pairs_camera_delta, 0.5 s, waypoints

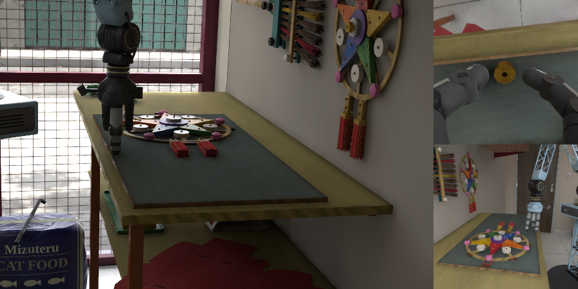R -264 -6 1898, -6 97 25, -10 -26 96, 37, tips 0 -31 176, 30 124 158, 0 29 178, -30 125 157. Base. Camera 517, 5 -97 -25

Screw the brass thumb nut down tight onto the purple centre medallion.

position x=-1 y=+5 z=+1 rotation rx=+0.0 ry=+0.1 rz=-0.2 grip=-12 thumb thumb_x=+0 thumb_y=+7 thumb_z=+0 index index_x=+0 index_y=+1 index_z=-1 middle middle_x=+0 middle_y=-8 middle_z=+0 ring ring_x=+0 ring_y=+0 ring_z=+0 | base forward=+0 left=+0 turn_left=+0.0
